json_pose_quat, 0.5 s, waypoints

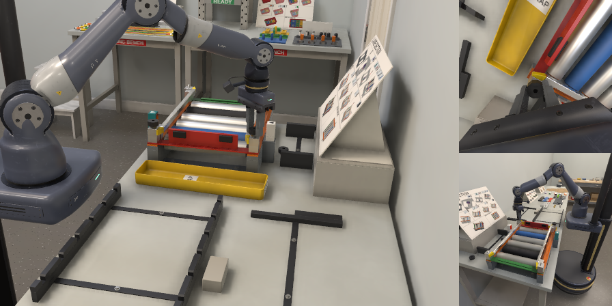R 564 316 146, 1 0 -100, -73 69 0, 30. Base. Camera 701 -983 666, -14 90 -42, 98 17 3
{"arm": {"position": [0.564, 0.316, 0.146], "rotation": [0.004, -0.396, 0.918, 0.000], "gripper": 0.030}, "base": [0.000, 0.000, 0.000]}

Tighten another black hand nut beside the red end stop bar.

{"arm": {"position": [0.563, 0.316, 0.144], "rotation": [-0.001, -0.432, 0.902, -0.001], "gripper": 0.045}}
